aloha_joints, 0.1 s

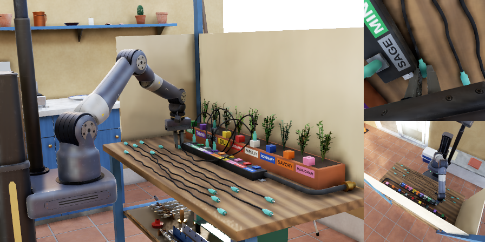R joints -29 61 54 0 64 129, 585 293 18, 1 1 -100, -99 17 -1, 12. Torso joints 492. Base. Camera -290 -1504 505, 44 88 -19, 89 -45 -4
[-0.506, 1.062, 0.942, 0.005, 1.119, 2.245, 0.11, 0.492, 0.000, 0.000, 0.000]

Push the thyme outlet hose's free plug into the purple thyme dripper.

[-0.491, 1.020, 1.020, 0.089, 1.033, 2.194, 0.00, 0.492, 0.000, 0.000, 0.000]
